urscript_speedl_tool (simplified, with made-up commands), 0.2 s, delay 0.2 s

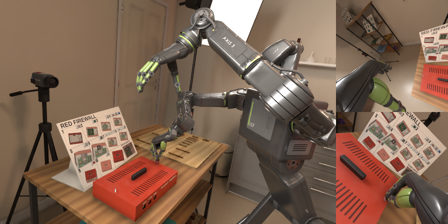R 0 461 902, -3 100 -1, -93 -2 36, 0, tips 12 44 124, 23 47 125, 7 55 126, -10 41 61, -21 40 55. L -15 91 616, 0 100 0, 97 0 23, 96, tips 15 12 123, 21 -106 124, 4 -106 125, -13 -107 122, -28 -104 102. Base. Camera 568, 3 25 97, 99 -11 0

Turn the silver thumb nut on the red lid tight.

right: speedl(in_tool([-0.003, -0.001, -0.001, 0.00, 0.00, 0.00]), a=5)
right: rq_move(255)
right: set_thumb([0.000, 0.000, 0.000])
right: set_index([0.000, 0.000, 0.000])
right: set_middle([0.000, 0.000, 0.000])
right: set_ring([0.000, -0.006, -0.005])
right: set_little([0.000, 0.000, 0.000])
left: speedl(in_tool([0.001, 0.002, -0.001, 0.00, 0.00, 0.00]), a=5)
left: rq_move(0)
left: set_thumb([0.000, 0.000, 0.000])
left: set_index([0.000, 0.000, 0.000])
left: set_middle([0.000, 0.000, 0.000])
left: set_ring([0.000, 0.000, 0.000])
left: set_little([0.000, 0.000, 0.000])
set_base([0.000, 0.000, 0.00])
